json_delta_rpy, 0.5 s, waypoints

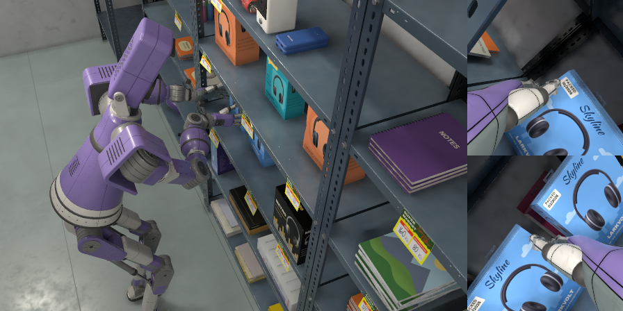R 554 262 126, 61 77 -18, 74 -64 -21, 31, tips 68 88 87, 33 129 110, 6 138 116, -20 130 111. L 558 325 127, 66 -73 -19, -70 -69 20, 30, tips 69 -88 86, 32 -128 110, 6 -138 116, -21 -129 112. Base. Camera -59 -1254 1467, 27 65 -71, 92 -38 0

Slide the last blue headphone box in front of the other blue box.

{"right": {"position": {"x": 0.8, "y": -11.4, "z": 0.2}, "rotation": {"roll": 0.0, "pitch": 0.0, "yaw": -0.5}, "grip": 0.34, "thumb": {"thumb_x": 0.2, "thumb_y": -0.2, "thumb_z": 0.1}, "index": {"index_x": -0.9, "index_y": 1.4, "index_z": -1.4}, "middle": {"middle_x": -1.1, "middle_y": 2.4, "middle_z": -0.6}, "ring": {"ring_x": -1.1, "ring_y": 2.7, "ring_z": -1.4}}, "left": {"position": {"x": 2.2, "y": 11.9, "z": 0.3}, "rotation": {"roll": 0.0, "pitch": 0.0, "yaw": 0.5}, "grip": 0.33, "thumb": {"thumb_x": 0.3, "thumb_y": 0.1, "thumb_z": 0.0}, "index": {"index_x": 0.1, "index_y": -2.5, "index_z": -1.7}, "middle": {"middle_x": 0.0, "middle_y": -2.0, "middle_z": -1.0}, "ring": {"ring_x": -0.2, "ring_y": -3.1, "ring_z": -1.9}}}
